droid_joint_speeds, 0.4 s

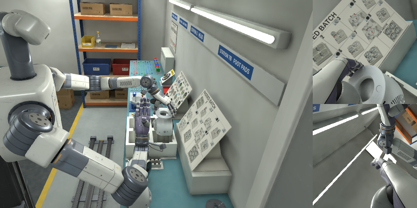R joints 52 19 -91 79 -126 -77 -2, 500 29 441, -8 -7 99, 41 91 9, 96, tips 16 -36 106, 21 130 107, 4 131 108, -12 131 104, -31 125 83. L joints 57 38 -52 77 71 -60 -14, 677 206 267, 4 -4 -100, -76 64 -6, 96, tips 13 8 123, 22 -110 122, 4 -106 125, -13 -102 121, -28 -114 95. Torso joints 856. Base. Camera 204 -817 929, 34 82 -47, 93 -36 4

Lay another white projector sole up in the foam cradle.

[0.00, 0.00, 0.00, 0.00, 0.00, 0.00, 0.00, 0.00, 0.000, 0.000, 0.000, 0.000, 0.000, 0.000, 0.000, 0.000, 0.000, 0.000, 0.000, 0.000, 0.000, 0.000, 0.000, -0.07, -0.04, -0.04, -0.09, -0.01, 0.09, -0.12, 0.11, 0.000, 0.000, 0.000, 0.000, 0.000, 0.000, 0.000, 0.000, 0.000, 0.000, 0.000, 0.000, 0.000, 0.000, 0.000, 0.000, 0.000, 0.000, 0.000]
